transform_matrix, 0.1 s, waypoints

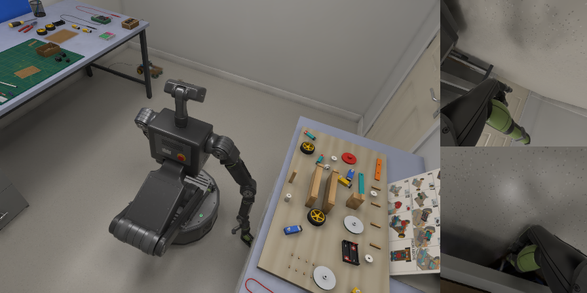R -25 -543 37, -33 -85 -41, 11 39 -91, 0, tips 16 38 124, 21 52 126, 5 52 126, -12 52 122, -27 49 109. L 501 96 197, 88 -46 10, 32 74 59, 70, tips 15 12 123, 15 -101 125, 6 -44 74, -10 -41 66, -22 -39 59. Base. Camera -831 -468 1727, 66 20 -73, 39 -92 10
right matrix: -0.937 0.108 -0.331 -0.025 0.346 0.392 -0.852 -0.543 0.038 -0.913 -0.405 0.037; gripper: 0.000; thumb: 0.016 0.038 0.124; index: 0.021 0.052 0.126; middle: 0.005 0.052 0.126; ring: -0.012 0.052 0.122; little: -0.027 0.049 0.109
left matrix: 0.346 0.317 0.883 0.501 0.493 0.739 -0.459 0.096 -0.798 0.594 0.099 0.197; gripper: 0.070; thumb: 0.015 0.012 0.123; index: 0.015 -0.101 0.125; middle: 0.006 -0.044 0.074; ring: -0.010 -0.041 0.066; little: -0.022 -0.039 0.059
base: 0.000 0.000 0.000

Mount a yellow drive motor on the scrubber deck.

right matrix: -0.939 0.112 -0.325 -0.016 0.342 0.397 -0.852 -0.542 0.034 -0.911 -0.411 0.036; thumb: 0.023 0.086 0.092; index: 0.017 0.013 0.101; middle: 0.005 0.039 0.119; ring: -0.010 0.041 0.116; little: -0.027 0.050 0.109
left matrix: 0.355 0.316 0.880 0.501 0.498 0.732 -0.464 0.096 -0.791 0.603 0.102 0.197; gripper: 0.069; index: 0.015 -0.106 0.123; little: -0.021 -0.040 0.059
